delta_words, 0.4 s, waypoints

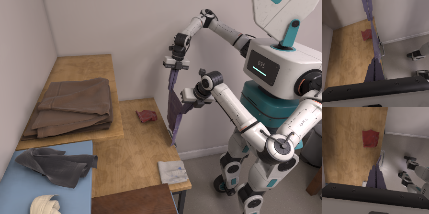R 69 538 1009, -16 98 -8, 96 17 24, 2. L 122 542 790, -27 84 47, 95 17 24, 2. Base. Camera 1575, 1 55 83, 100 -3 0

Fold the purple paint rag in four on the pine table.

R right 29 down 10 away 9 tipright 1 close 2 L right 28 down 6 away 7 tipnear 5 ccw 1 tipright 3 close 2
